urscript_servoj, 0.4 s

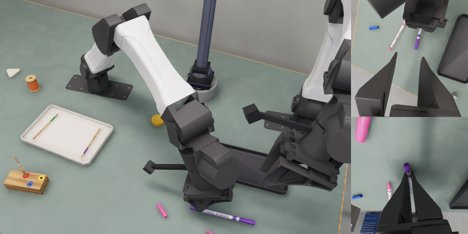R joints 51 41 73 45 82 -39, 377 80 15, 11 36 -93, -99 1 -12, 7. L joints 3 -8 106 64 74 94, 363 195 175, 28 -28 -92, -96 -1 -29, 39. Camera 746 124 734, -64 -17 -75, -26 97 0
servoj([0.8814, 0.7153, 1.2827, 0.7853, 1.4274, -0.6791]) # right
rq_move(232) # right
servoj([0.0544, -0.1323, 1.8508, 1.1120, 1.2985, 1.6372]) # left
rq_move(121) # left

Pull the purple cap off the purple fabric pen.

servoj([0.8816, 0.7132, 1.2532, 0.8356, 1.4290, -0.6791]) # right
rq_move(255) # right
